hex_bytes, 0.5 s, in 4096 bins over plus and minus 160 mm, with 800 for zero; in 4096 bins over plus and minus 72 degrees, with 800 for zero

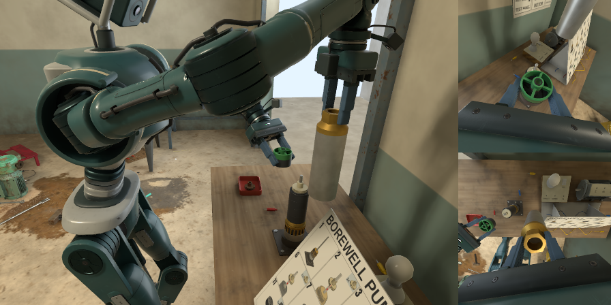R 207 182 551, 0 100 0, 31 0 -95, 40. L 154 382 752, 45 58 -68, -83 0 -55, 52. Base. Camera 633, 0 44 90, 100 -1 0

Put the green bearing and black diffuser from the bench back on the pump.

800800800800800800FEF9EC7E7A568008008009CF800800800
